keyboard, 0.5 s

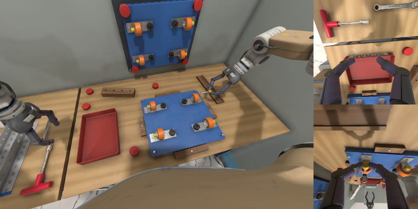R 299 464 424, -57 82 -12, 24 2 -97, 9, tips 0 -13 144, 0 13 145. L -392 409 165, 0 100 0, -21 0 98, 53, tips 0 35 146, 0 -35 146. Base. Camera 552, 0 81 58, 100 0 0

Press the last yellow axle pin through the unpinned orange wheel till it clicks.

R> a4 f24 s4 k1 e1 x9
